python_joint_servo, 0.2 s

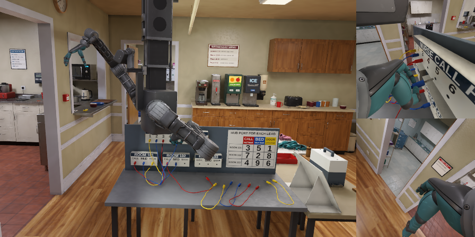R joints 152 44 -101 81 -73 99 -143, 470 -253 809, 0 0 -100, 100 0 0, 96, tips 15 -12 123, 21 106 124, 4 106 125, -13 107 122. L joints -49 31 -103 123 -87 -65 88, -189 -98 253, -18 -46 -87, -93 37 0, 3, tips 18 -34 106, 18 -59 107, 7 -45 63, -10 -44 56. Torso joints 482. Base. Camera 468 1631 812, -35 -92 -19, -93 35 3
right.servo_j([2.646, 0.762, -1.768, 1.410, -1.283, 1.721, -2.503])
right.gripper.move(0.096)
right.move_thumb(0.015, -0.012, 0.123)
right.move_index(0.021, 0.106, 0.124)
right.move_middle(0.004, 0.106, 0.125)
right.move_ring(-0.013, 0.107, 0.122)
left.servo_j([-0.862, 0.535, -1.802, 2.141, -1.515, -1.135, 1.534])
left.gripper.move(0.003)
left.move_thumb(0.018, -0.034, 0.106)
left.move_index(0.018, -0.059, 0.107)
left.move_middle(0.007, -0.045, 0.063)
left.move_ring(-0.010, -0.044, 0.056)
torso.move(0.482)
base.move(0.000, 0.000, 0.000)

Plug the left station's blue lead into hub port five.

left.servo_j([-0.862, 0.520, -1.798, 2.126, -1.506, -1.129, 1.526])
left.gripper.move(0.000)
left.move_thumb(0.019, -0.043, 0.102)
left.move_index(0.020, -0.050, 0.101)
